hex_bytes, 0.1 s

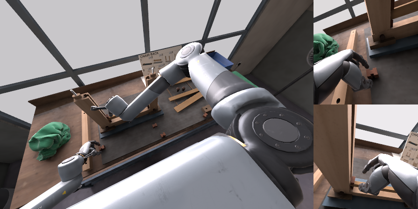R -281 556 336, -36 92 -13, -17 7 98, 18, tips 17 22 124, 26 70 125, 6 44 75, -13 40 67. L -373 711 151, 27 96 12, 63 -7 -78, 21, tips 17 -21 123, 26 -72 125, 6 -44 75, -13 -41 67. Base. Head -24 55. Camera 743, 0 82 57, 100 0 0

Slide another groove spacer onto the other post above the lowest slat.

800800800800800800CF2800800800800800800800800800800800800800800800800800800D798007E68007F381A800800800800800800800800800800800800
